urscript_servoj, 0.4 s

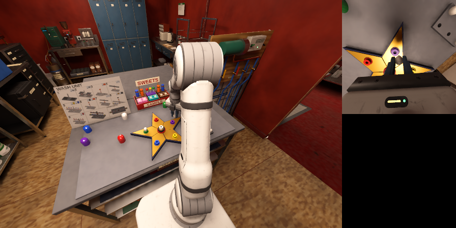R joints 20 18 113 0 49 33, 498 -159 993, 0 0 -100, -80 -60 0, 19. Torso joints 492. Base. Camera -2 113 1529, 66 -32 -68, -44 -90 0
servoj([0.3462, 0.3175, 1.9685, -0.0047, 0.8541, 0.5817])
rq_move(210)
set_torso([0.492])
set_base([0.000, 0.000, 0.0000])

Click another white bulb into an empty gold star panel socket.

servoj([0.1666, 0.3994, 1.8388, 0.0019, 0.8992, 0.7562])
rq_move(233)
set_base([0.000, 0.000, -0.0003])
